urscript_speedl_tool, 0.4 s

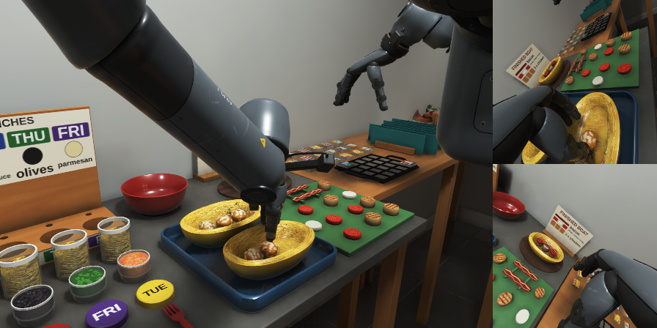R 284 137 914, 0 100 0, -72 0 70, 96, tips 17 -13 122, 29 106 123, 6 107 125, -18 107 121. L 45 301 581, 0 100 2, -8 2 -100, 38, tips 17 -19 124, 26 -74 125, 6 -74 125, -13 -40 66. Base. Camera 392, 0 31 95, 100 -1 0

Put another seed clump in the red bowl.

speedl(in_tool([0.000, 0.000, 0.000, 0.00, 0.00, 0.00]), a=5) # right
rq_move(0) # right
set_thumb([0.000, 0.000, 0.000]) # right
set_index([0.000, 0.000, 0.000]) # right
set_middle([0.000, 0.000, 0.000]) # right
set_ring([0.000, 0.000, 0.000]) # right
speedl(in_tool([0.002, 0.008, 0.069, 0.00, 0.00, -0.02]), a=5) # left
rq_move(153) # left
set_thumb([0.000, 0.000, 0.000]) # left
set_index([0.000, 0.000, 0.000]) # left
set_middle([0.000, 0.000, 0.000]) # left
set_ring([0.000, 0.000, 0.000]) # left
set_base([0.000, 0.000, 0.000])
